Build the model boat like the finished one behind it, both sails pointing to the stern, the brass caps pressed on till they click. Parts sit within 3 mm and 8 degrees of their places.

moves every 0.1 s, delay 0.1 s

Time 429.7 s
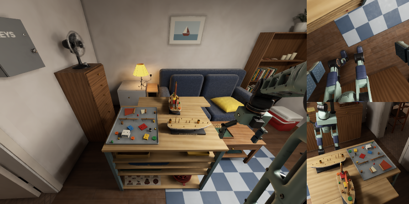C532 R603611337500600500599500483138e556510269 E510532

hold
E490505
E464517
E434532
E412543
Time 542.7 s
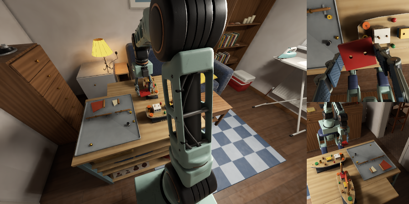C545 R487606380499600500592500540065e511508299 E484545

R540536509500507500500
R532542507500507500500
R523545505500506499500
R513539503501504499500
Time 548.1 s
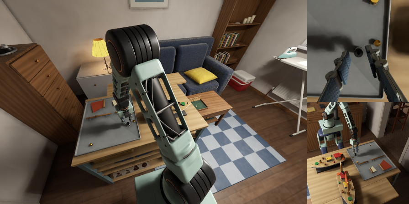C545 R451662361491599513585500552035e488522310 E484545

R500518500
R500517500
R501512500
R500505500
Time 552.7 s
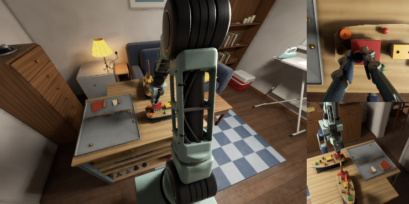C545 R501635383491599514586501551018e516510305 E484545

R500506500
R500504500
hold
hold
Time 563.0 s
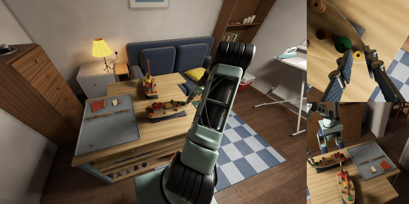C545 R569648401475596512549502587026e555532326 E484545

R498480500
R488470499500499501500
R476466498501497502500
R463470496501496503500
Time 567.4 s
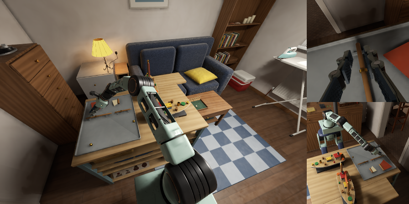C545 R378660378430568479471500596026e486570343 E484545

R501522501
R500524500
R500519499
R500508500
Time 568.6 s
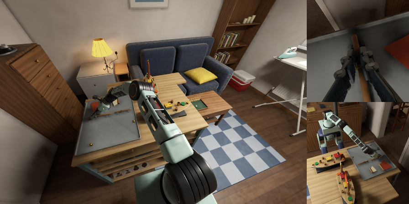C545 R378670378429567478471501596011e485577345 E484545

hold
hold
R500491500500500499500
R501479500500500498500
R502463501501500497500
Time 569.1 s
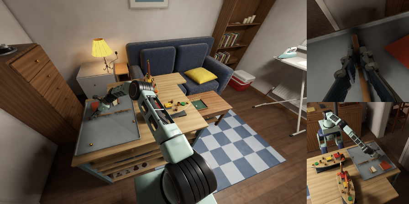C545 R378667378429568478472501596010e486574344 E484545

R505455501502501495500
R509450501502501493500e496453482
R514448501502501491500e496453479
R519449502502501490500e500457478
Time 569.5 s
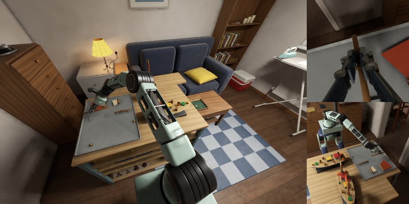C545 R381651379434572481473500596010e485560340 E484545

R525451503502502490500
R531455503502502489500
R536458504503502488500
R541463504503501487500
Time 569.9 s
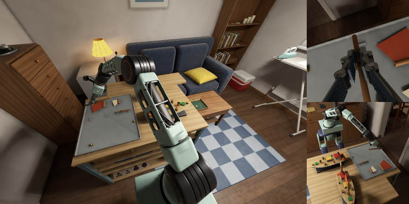C545 R391630380445582486476501597010e487541330 E484545

R545467504502502487500
R548472505502502486500
R550475506503502485500
R552480505502502485500
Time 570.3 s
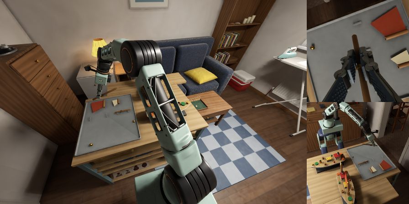C545 R410615382460591491479500598010e491529322 E484545

R554483505502502485500
R555487506502503485500
R556489506502503484500
R556492506502502484500
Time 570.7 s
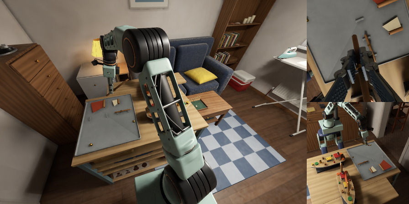C545 R433607384480598496483500599010e495522315 E484545

R556494506502502484500
R556497505502503484500
R556498506502503484500
R556501506501502484500
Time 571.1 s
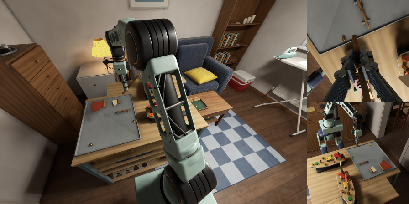C545 R460604387505600501488500599010e499518311 E484545

R556503506501502485500e500498496
R556504506502502485500
R556504505502502485500
R556507505501503485500
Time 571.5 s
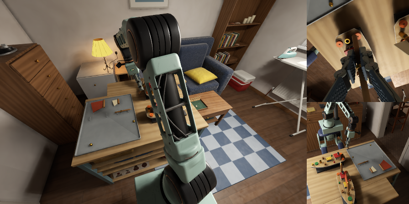C545 R484605390527596503491500600010e500516310 E484545

R555509506501503486500
R554510506501502487500
R554511505500502487500
R553514505500502488500
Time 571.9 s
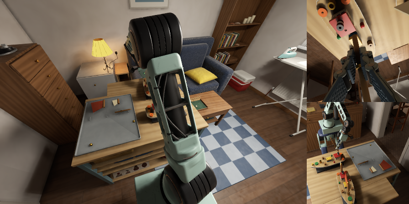C545 R505609392544590503494500600010e501517311 E484545

R552516505501502489500
R552518505501501489500
R551521505501501490500
R546527505500501491500
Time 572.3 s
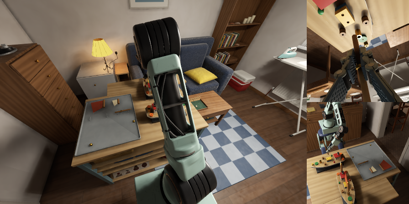C545 R528615394558581502497500600010e501520315 E484545

R539529504500501493500
R527529503501501495500
R513525501501500497500
R503515500
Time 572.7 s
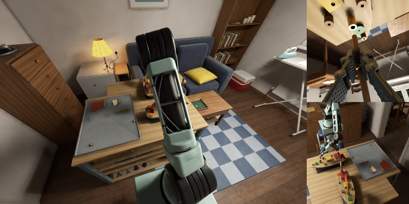C545 R546629396567574500499500600010e500527324 E484545

hold
hold
hold
R500503499
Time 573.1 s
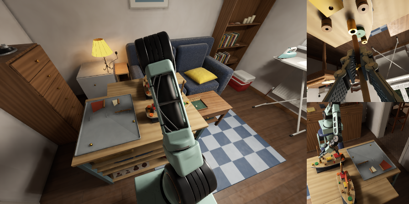C545 R546631396568574501499500600010e500528324 E484545

R500507499
R500508500
R500506500
R500506500500500501500
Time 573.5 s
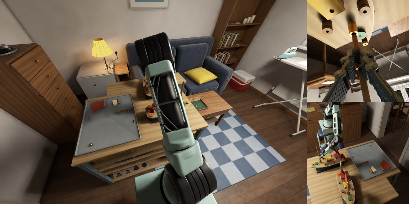C545 R546634396568574501499500600010e500529325 E484545

R500508500
R500511500
R499513500
R500512500
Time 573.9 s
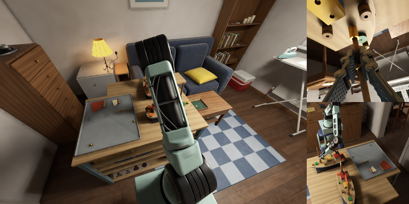C545 R546638396567574501499500600010e499531327 E484545

R500509500
R500507500
R500505500
hold
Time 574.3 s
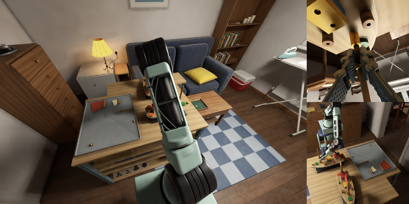C545 R546641396567574501499500600010e499532328 E484545

hold
R500500500
hold
R500500500500500500517
hold
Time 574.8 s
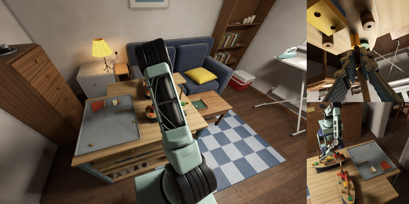C545 R546642396567574501499500600010e499533329 E484545

hold
hold
hold
hold
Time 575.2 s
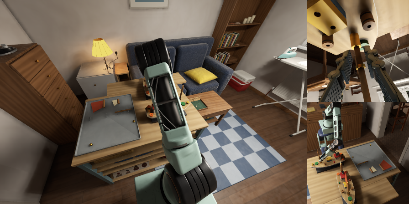C545 R546642396567574501499500600028e499533329 E484545

hold
hold
hold
hold
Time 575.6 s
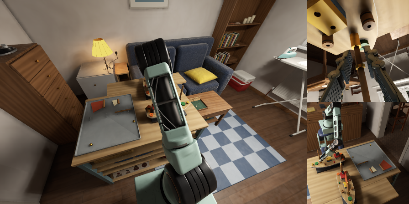C545 R546642396567574501499500600028e499533329 E484545

hold
hold
hold
hold
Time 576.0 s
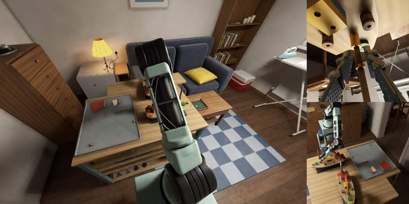C545 R546642396567574501499500600028e499533329 E484545

hold
hold
hold
hold
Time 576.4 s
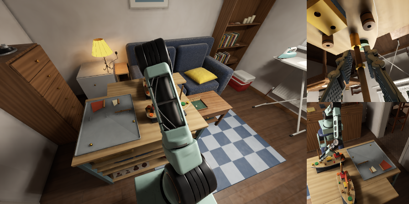C545 R546642396567574501499500600028e499533329 E484545

hold
R494494500
R486486500
R476477501500502502500
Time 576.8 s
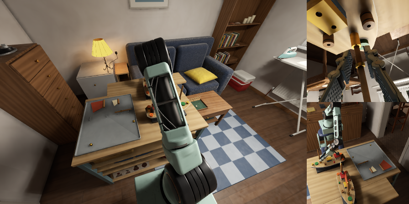C545 R543639396567574501499500600028e498531327 E484545

R469472501500504504500
R460476503500506507500
R452484504501507510516
R448491505501509511500
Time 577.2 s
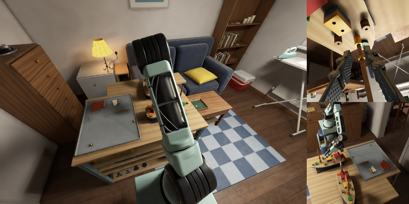C545 R527629397559581497507499600029e498528324 E484545

R447494505501510512528
R446498505502510513500
R447500506502510514518e494508505
R449501505503511514500
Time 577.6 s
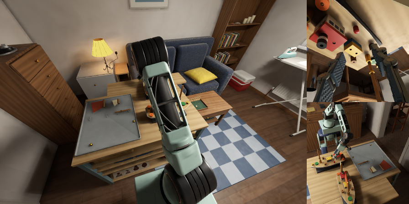C545 R506627398545589492519499598058e497531326 E484545

R450502506504511514516
R451503505505511514500
R453503505505511514513
R455503505506511514500
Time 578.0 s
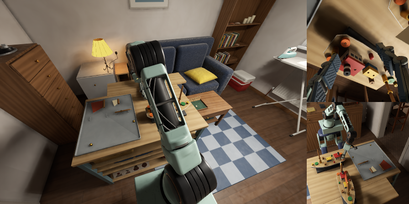C545 R482628401522597492537500593084e495533327 E484545

R455504505506511514512
R455504505507511514500
R456504506508511514512
R457504505508511513500
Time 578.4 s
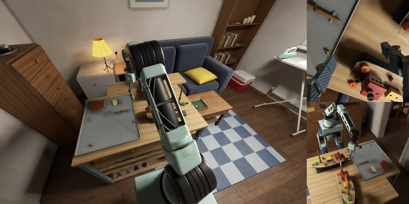C545 R465630403504600498551500586097e494533327 E484545

R457505505508511512512
R458506505509511512500
R457506505510510512512
R458506505510510511500
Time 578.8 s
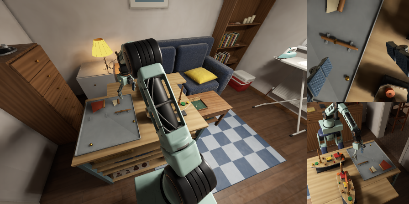C545 R444633405485598514566500575119e491530323 E484545

R456507505510511511512
R457508506511511510500
R456508505512511510500
R455509506512510510500
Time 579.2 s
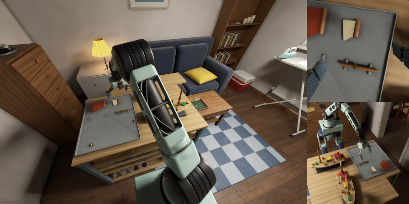C545 R428635407475592529576500565131e486531320 E484545

R455509506512510509500
R454511506513511508500
R452513505513511507500
R450515506513511507500
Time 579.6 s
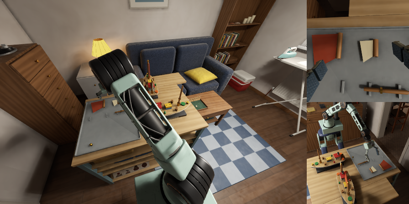C545 R405641410470580552587500549130e467539311 E484545

R450516507513510507500
R451518506513509505500
R452521505512509504500
R455526504511508504500
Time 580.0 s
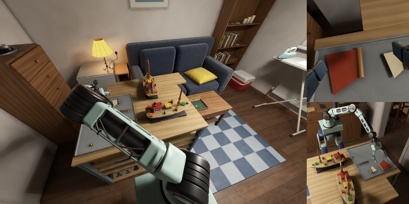C545 R387648412473569567593500538131e451555302 E484545

R461529504510506503500
R475529502508504502500
R487526499505502501500
R496515500503501501500
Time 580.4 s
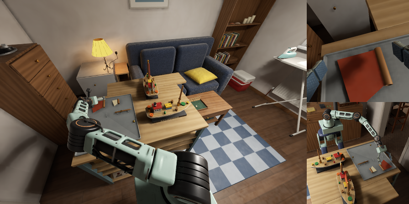C545 R373661413477559577596500529131e440589294 E484545

R499505500
hold
hold
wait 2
R503506499
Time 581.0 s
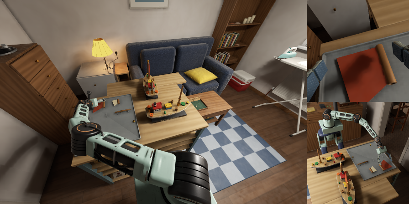C545 R373662413476558578596500529130e439590294 E484545

R504513499501500500500
R503518499
R501517500
R500516500
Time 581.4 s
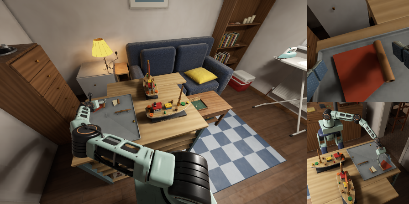C545 R374668413476558578596500529131e439595293 E484545

R500515500
R500511500
R500506500
hold
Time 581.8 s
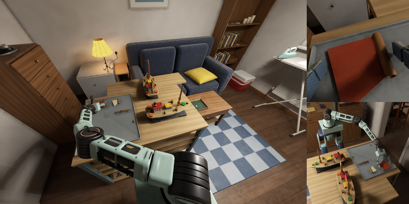C545 R374673413477558578596500528131e440599294 E484545

hold
R500500500500499500460
R500500500500499500460
R500500500500500499460
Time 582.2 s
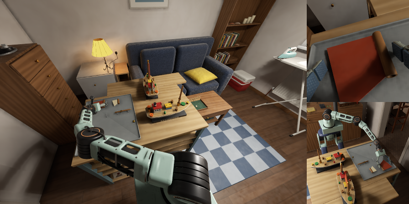C545 R374673413476557578596500529128e440599294 E484545

R500500500500501500460
R500500500500500500490
R500500500500500500490
R500500500500500500490
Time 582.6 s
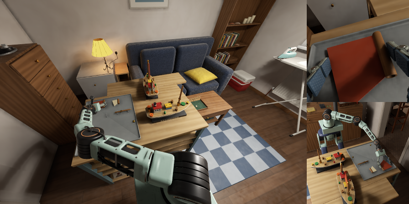C545 R374673413476558578596500529113e440599294 E484545

hold
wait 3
R500490500
R501478500
R502464499
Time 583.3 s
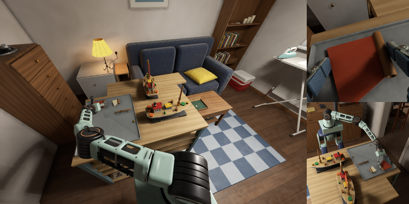C545 R374672413476557578596500529113e440598293 E484545

R504455500
R506449499
R510446499
R514446498
